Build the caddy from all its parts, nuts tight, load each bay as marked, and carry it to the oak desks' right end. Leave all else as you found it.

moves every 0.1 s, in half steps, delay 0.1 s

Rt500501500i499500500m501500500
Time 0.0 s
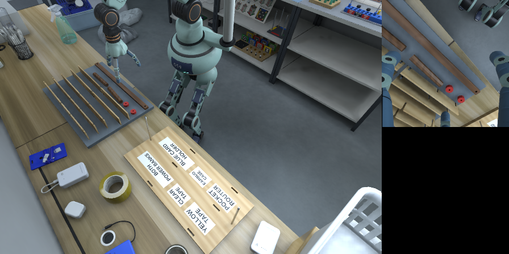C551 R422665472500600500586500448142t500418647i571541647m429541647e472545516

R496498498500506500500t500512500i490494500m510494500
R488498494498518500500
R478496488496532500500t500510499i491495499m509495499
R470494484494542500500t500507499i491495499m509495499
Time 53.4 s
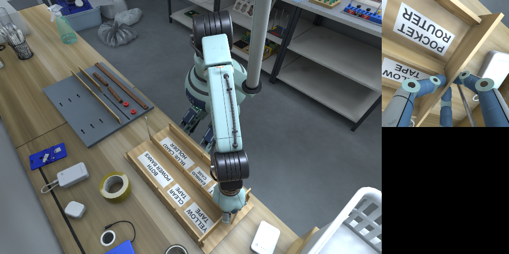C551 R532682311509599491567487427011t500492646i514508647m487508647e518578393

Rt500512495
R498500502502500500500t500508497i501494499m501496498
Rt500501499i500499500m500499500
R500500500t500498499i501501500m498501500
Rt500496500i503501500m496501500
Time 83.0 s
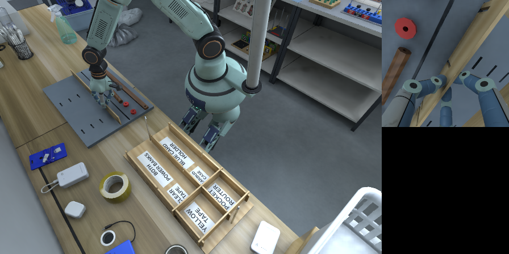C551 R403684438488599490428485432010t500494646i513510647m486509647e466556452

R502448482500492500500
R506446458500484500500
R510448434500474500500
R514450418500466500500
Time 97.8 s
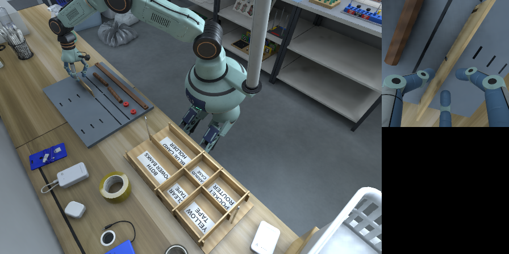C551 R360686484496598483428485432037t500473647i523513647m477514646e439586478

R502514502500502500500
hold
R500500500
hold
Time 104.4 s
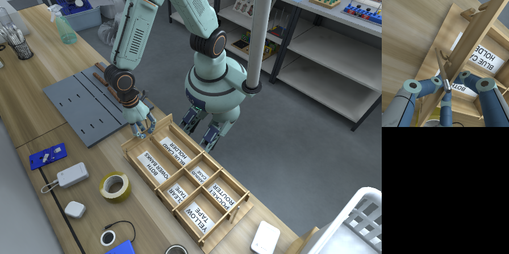C551 R458675385516599494566485426010t500494645i514510646m486509647e487550435

R500514500
R500516500t500502499i500497500m500498499
R500518500t500503498i500495500m501497498
R502516500t500505497i500493501m501495498
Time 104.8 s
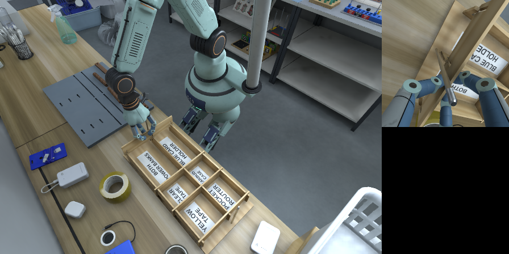C551 R458678385516598493566484426011t500493646i514510647m486510647e486551433

R502512500t500508495i499491500m502493497
R500510500t500510495i499490499m502492497
R500508500t500512494i498489497m502491497
R500508500
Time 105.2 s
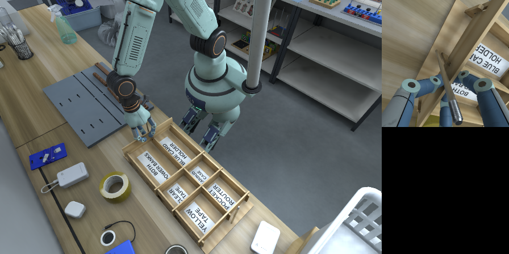C551 R458680385516598493566484426011t500493646i514509649m486509646e485552433

R500508500
R500506500
Rt500504498i499498497m501498500
Rt500506497i501498497m501497500
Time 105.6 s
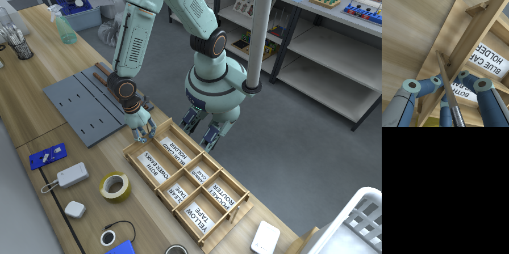C551 R458681385516598493566484426011t500493646i514509648m486509647e484552432

Rt500509496i502498497m502495500
Rt500507497i501497498m502495500
R502500498t500502499i500498500m500498499
Rt500498500i500500501m499500499
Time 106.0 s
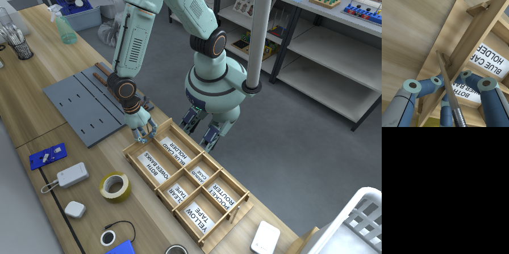C551 R458681385516598493566484426012t500494646i515511646m486510648e484552432

Rt500496500i502501501m497501499
Rt500495500i504502501m495502500
Rt500478500i514506500m484508499
Rt500472500i522511499m477512499
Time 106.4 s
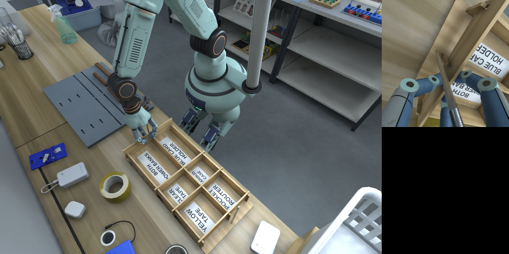C551 R459681385516598493566484426020t500488646i518512647m483512647e485552432

Rt500472500i518509499m481510499
Rt500484500m490505500
hold
Rm499500500
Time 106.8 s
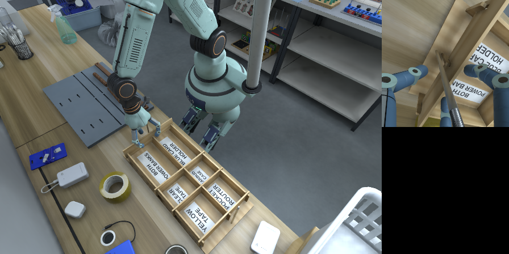C551 R458681385516598493566484426069t500458646i537522647m463522647e485552432

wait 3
R502498500
R502492498
R502484500
R500468500500498500500
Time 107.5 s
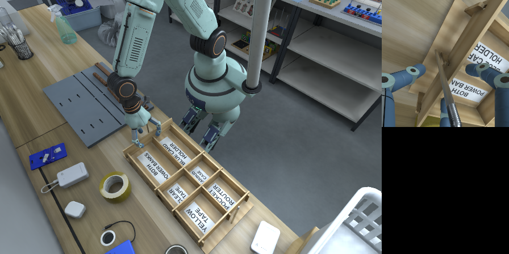C551 R459679385516598493566484426070t500457646i537522646m463522647e485551433

R502456500500492502500
R508466502500478504500
R516484504500466506500
R518494504500460506500
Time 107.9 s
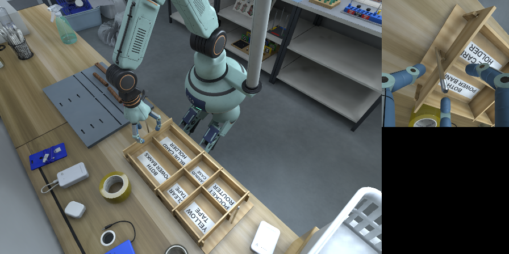C551 R460673385514599495576486437070t500457646i537522646m463522647e489548436

R518498504500458506500
R516500504500460506500
R518500504498460508500
R518498504498460508500
